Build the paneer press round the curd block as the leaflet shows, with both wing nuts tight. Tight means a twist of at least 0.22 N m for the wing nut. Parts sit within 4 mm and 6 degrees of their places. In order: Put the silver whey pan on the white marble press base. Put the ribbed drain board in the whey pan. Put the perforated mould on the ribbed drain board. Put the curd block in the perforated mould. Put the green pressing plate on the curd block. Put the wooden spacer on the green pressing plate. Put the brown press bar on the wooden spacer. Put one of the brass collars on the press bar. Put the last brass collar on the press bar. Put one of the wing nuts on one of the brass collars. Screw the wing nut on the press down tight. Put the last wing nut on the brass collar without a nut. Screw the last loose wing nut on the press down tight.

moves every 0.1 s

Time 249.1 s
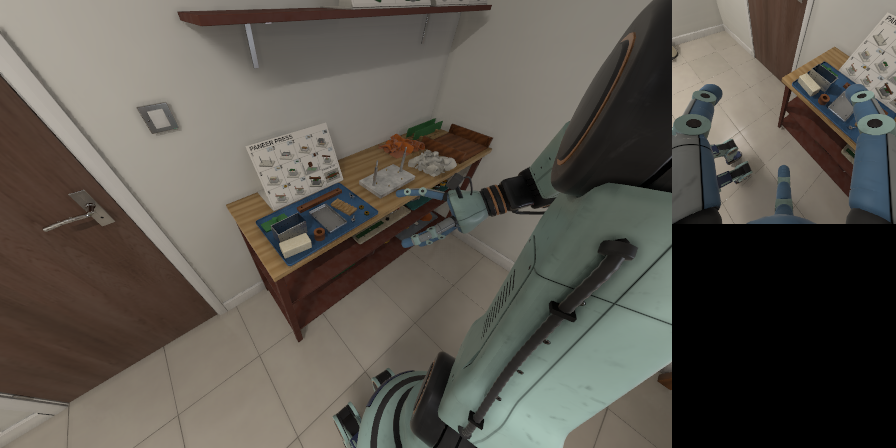C546 R548598340419557514537531588142t500418647i571541647m429541647e551514277

hold
B501499500
B503496501
B505493502
B508489503
B511485503
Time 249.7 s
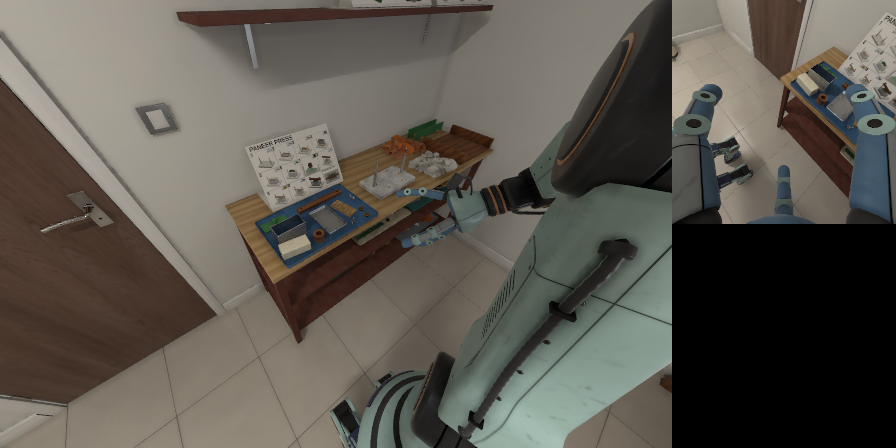C546 R548597340419557514537531588142t500418647i571541647m429541647e551514277

B514482504
B516479505
B518476506
B521473507
B523471507
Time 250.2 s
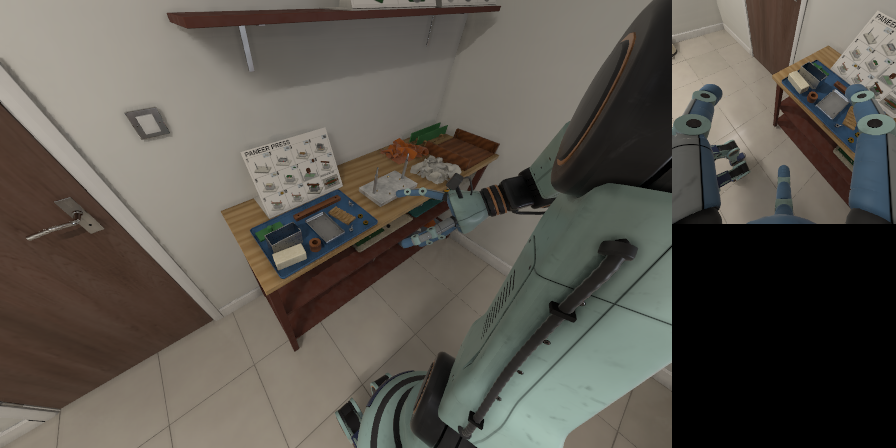C546 R548597340419557514537531588142t500418647i571541647m429541647e551514277

B524469507
B525466508
B527465509
B528464509
B529463509
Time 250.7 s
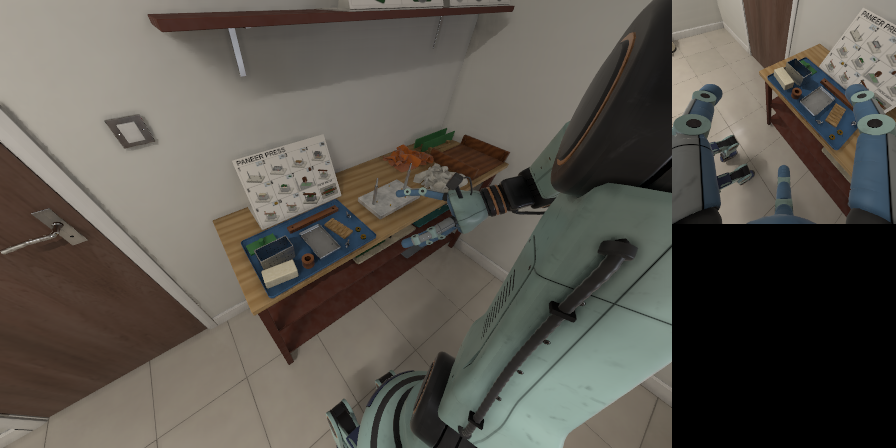C546 R548598340419557514537531588142t500418647i571541647m429541647e550514277

B529462509
B529461509
B529462509
B529462509
B528463509
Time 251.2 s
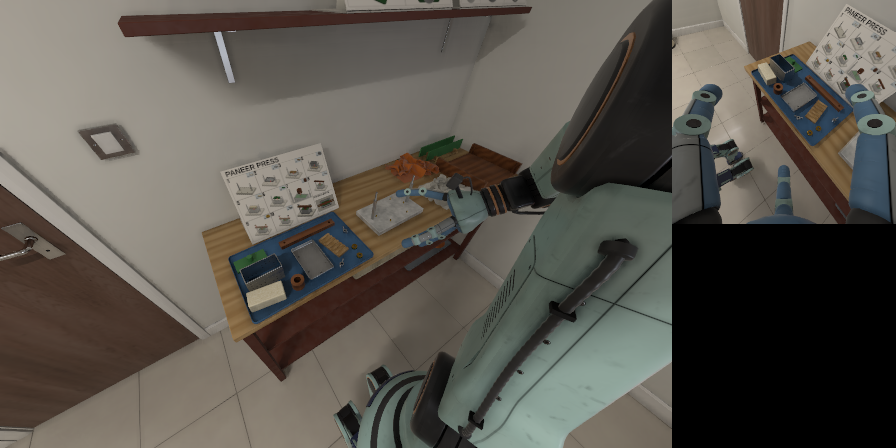C546 R548598340419557514537531588142t500418647i571541647m429541647e551514277

B528464508
B527466508
B525468508
B523469508
B521472507
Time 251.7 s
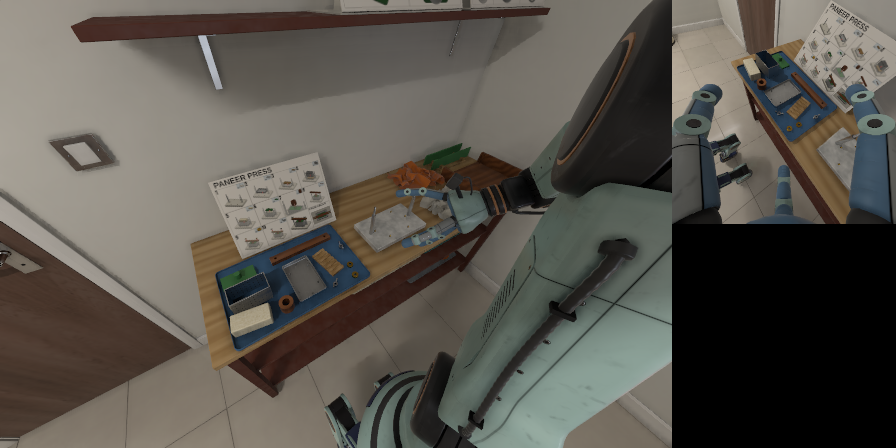C546 R548598340419557514537531588142t500418647i571541647m429541647e551514277

B520475506
B518477505
B515480504
B512483504
B509487503
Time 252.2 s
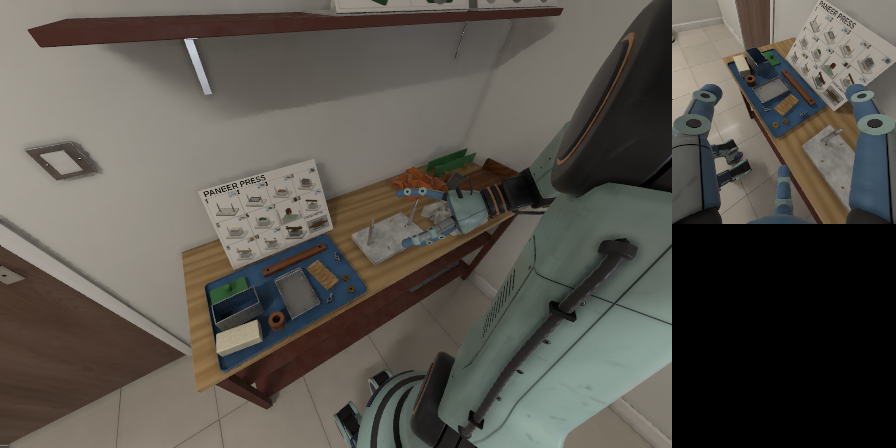C546 R548598340419557514536531588142t500418647i571541647m429541647e551514276

B507491502
B505495502
hold
hold
hold
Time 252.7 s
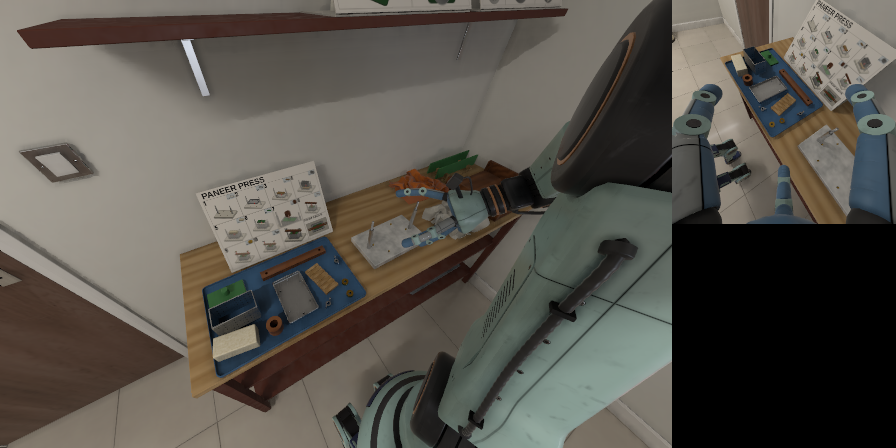C546 R548598340419557514536531588142t500418647i571541647m429541647e551514277

hold
hold
R496509500494500497500
R491520498488501494500
R485530497482501489500
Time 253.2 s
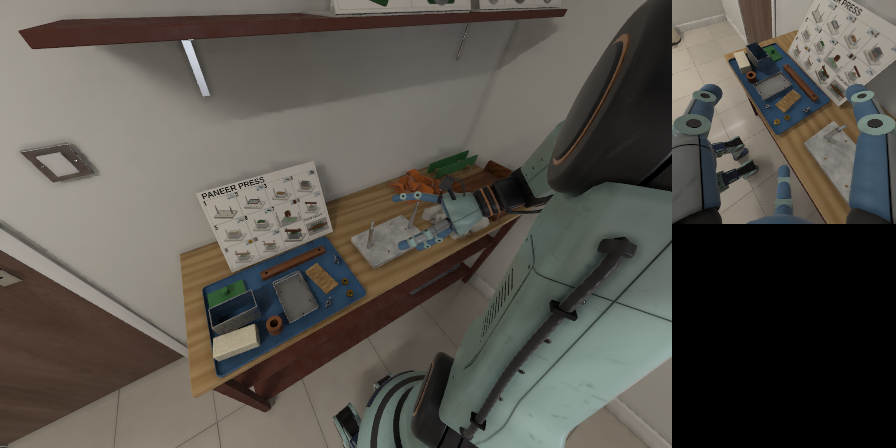C546 R547600340421560510538535586142t500418647i571541647m429541647e551514278

R482538496477502484500
R480544496477503480500
R479548496478504476500
R478548498482506472500
R476546502488507469500
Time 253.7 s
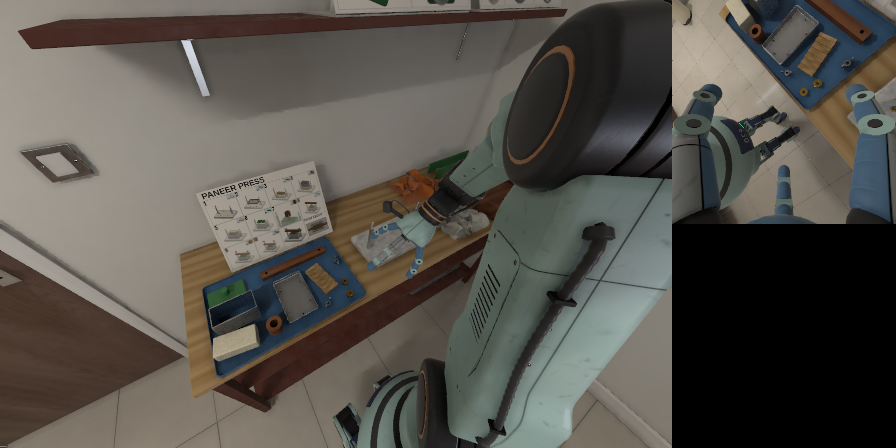C546 R535627337451585483562548562142t500418647i571541647m429541647e547516285

R470543507497507469500
R462541512504508471500
R454533514511508478500
R446526514516506485500
R441518509517505493500
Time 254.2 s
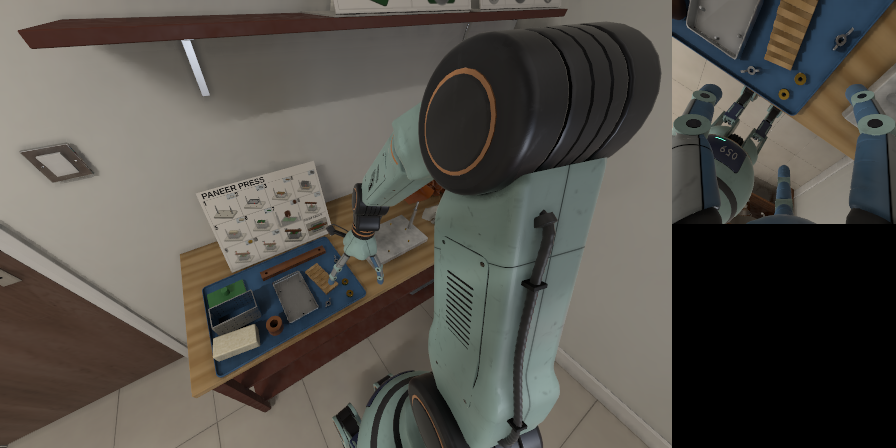C546 R514648343493600495584509554142t500418647i571541647m429541647e534520291

R439513505516504500500
R438512499512503503500
R442513494507501504500
R449521492499501500500
R460528492492501495500
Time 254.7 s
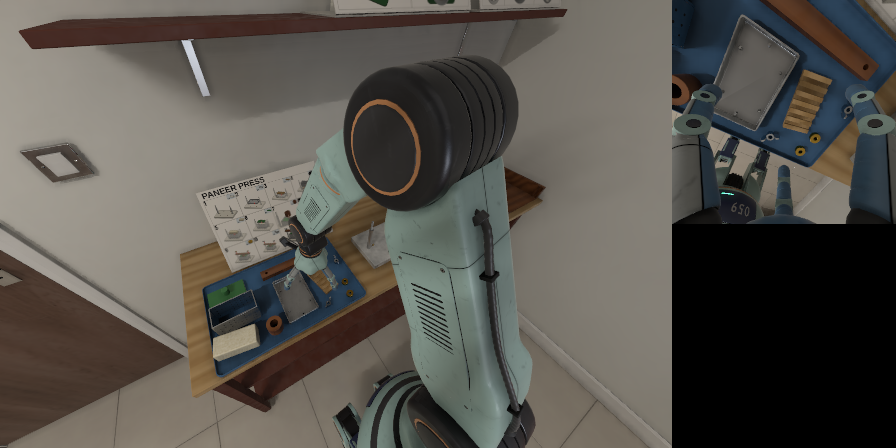C546 R481657343493599511586500551142t500418647i571541647m429541647e519525295

R471526494490500494500
R480519496492500496500
R490509497
hold
hold
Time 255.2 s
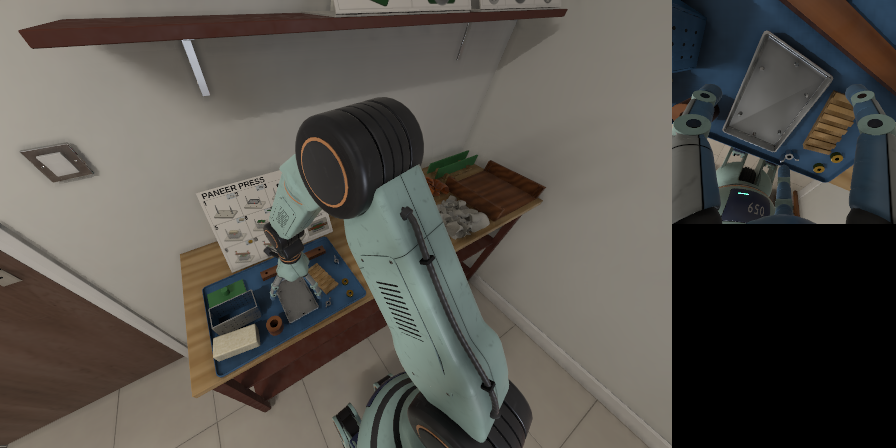C546 R472665340500600501586500551142t500418647i571541647m429541647e509533301

R501500501499500500500
hold
R500500500500500500500
hold
hold
